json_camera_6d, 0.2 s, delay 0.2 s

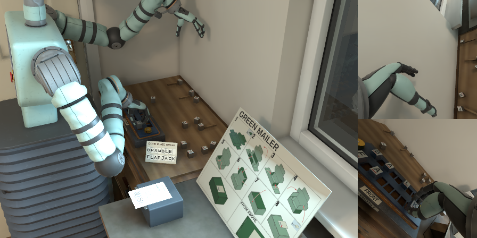R -151 13 1536, 0 84 54, 92 -21 33, 14, tips 13 26 105, 20 53 105, 6 52 105. L 43 -336 1607, 12 72 69, -97 -5 22, 81, tips 12 10 103, 20 -89 104, 5 -89 105. Base. Camera 933, 0 -84 -55
{"right": {"position": [-0.151, 0.013, 1.536], "rotation": [-0.389, -0.500, 0.774, 0.921, -0.214, 0.325], "gripper": 0.014, "thumb": [0.013, 0.026, 0.105], "index": [0.020, 0.053, 0.105], "middle": [0.006, 0.052, 0.105]}, "left": {"position": [0.043, -0.336, 1.607], "rotation": [-0.191, 0.697, -0.691, -0.975, -0.051, 0.218], "gripper": 0.081, "thumb": [0.012, 0.010, 0.103], "index": [0.020, -0.089, 0.104], "middle": [0.005, -0.089, 0.105]}, "base": [0.000, 0.000, 0.000]}

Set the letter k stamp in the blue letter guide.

{"right": {"position": [-0.150, 0.014, 1.539], "rotation": [-0.417, -0.493, 0.764, 0.909, -0.228, 0.349], "gripper": 0.000, "thumb": [0.015, 0.042, 0.100], "index": [0.019, 0.045, 0.102], "middle": [0.005, 0.043, 0.101]}, "left": {"position": [0.043, -0.336, 1.607], "rotation": [-0.191, 0.696, -0.692, -0.975, -0.051, 0.218], "gripper": 0.081, "thumb": [0.012, 0.010, 0.104], "index": [0.020, -0.089, 0.104], "middle": [0.005, -0.090, 0.105]}, "base": [0.000, 0.000, 0.000]}
